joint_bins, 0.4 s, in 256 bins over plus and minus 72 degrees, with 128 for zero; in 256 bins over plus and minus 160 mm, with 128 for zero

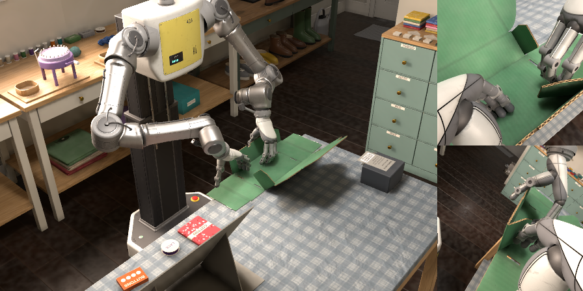R joints 38 57 -56 115 81 -57 -35, 517 -184 915, 0 -5 -100, 1 100 -5, 104, tips 7 -23 126, 24 123 128, 7 126 127, -12 127 123. L joints 28 25 -55 117 24 -81 65, 503 -4 910, -25 -23 -94, -95 22 20, 75, tips 11 -3 134, 25 -94 136, 7 -94 135, -10 -94 130. Torso joints 847. Base. Camera 1545 -1327 2059, -57 61 -55, 74 67 -4

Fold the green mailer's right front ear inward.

128 126 127 131 123 128 134 255 128 128 128 128 129 128 128 128 128 128 128 128 128 128 128 128 128 128 128 183 128 128 128 128 128 128 128 127 128 128 128 128 128 128 128 128
